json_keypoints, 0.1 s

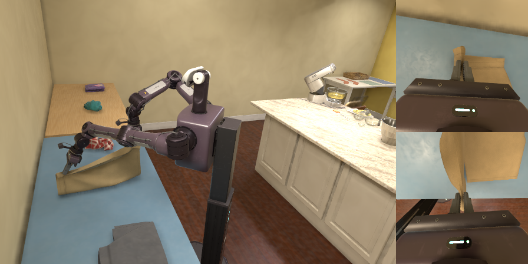R 465 -79 1054, 0 0 -100, 70 -71 0, 8. L 743 193 940, 35 35 -87, 70 -72 -1, 6. Base. Camera -290 1217 1846, 25 -87 -42, -95 -31 8
{"right": {"points": [465.7, -78.6, 1174.0, 455.5, -68.9, 1054.0, 474.8, -88.5, 1053.9]}, "left": {"points": [700.6, 151.0, 1043.9, 751.9, 183.9, 939.7, 733.7, 202.6, 939.9]}, "base": [0.0, 0.0, 0.000]}

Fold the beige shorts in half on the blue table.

{"right": {"points": [465.6, -78.5, 1174.4, 456.3, -70.0, 1054.4, 473.8, -87.6, 1054.4]}, "left": {"points": [700.9, 151.2, 1043.7, 752.8, 183.8, 939.7, 733.7, 203.5, 939.9]}, "base": [0.1, 0.0, 0.000]}
